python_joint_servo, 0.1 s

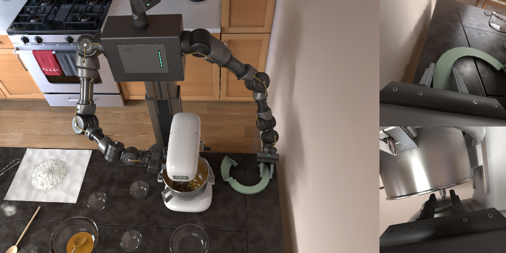R joints 41 11 -60 80 -39 7 34, 496 139 250, 3 96 -26, -100 3 0, 34. L joints -6 51 -37 56 15 24 -120, 422 599 17, 86 -11 -50, -12 -99 0, 38. Torso joints 930. Base. Camera 1289 331 1547, -61 -8 -78, -5 100 -6
right.servo_j([0.712, 0.198, -1.043, 1.395, -0.685, 0.114, 0.593])
right.gripper.move(0.034)
left.servo_j([-0.111, 0.898, -0.640, 0.973, 0.261, 0.414, -2.098])
left.gripper.move(0.038)
torso.move(0.930)
base.move(0.000, 0.000, 0.000)

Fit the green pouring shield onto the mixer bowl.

right.servo_j([0.705, 0.270, -1.017, 1.470, -0.713, 0.125, 0.621])
left.servo_j([-0.113, 0.901, -0.642, 0.980, 0.265, 0.407, -2.103])
left.gripper.move(0.028)
